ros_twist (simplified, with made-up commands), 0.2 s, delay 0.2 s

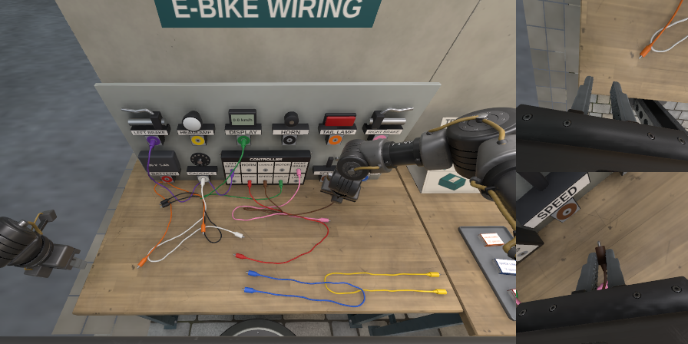R 580 -278 894, 37 -20 -91, -39 -92 4, 14. L 321 490 953, 10 -1 -99, -10 -99 0, 28. Base. Head 0 52. Camera 126 1 1596, 62 0 -78, 0 -100 0

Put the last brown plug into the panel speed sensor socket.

right_twist: {linear: {x: 0.121, y: 0.013, z: -0.065}, angular: {x: -0.03, y: -0.22, z: 0.65}}
right_gripper: {position: 0.000}
left_twist: {linear: {x: 0.000, y: 0.000, z: 0.000}, angular: {x: 0.00, y: 0.00, z: 0.00}}
left_gripper: {position: 0.028}
cmd_vel: {linear: {x: 0.000, y: 0.000}, angular: {z: 0.00}}
head: {pan: 0.00, tilt: 0.00}
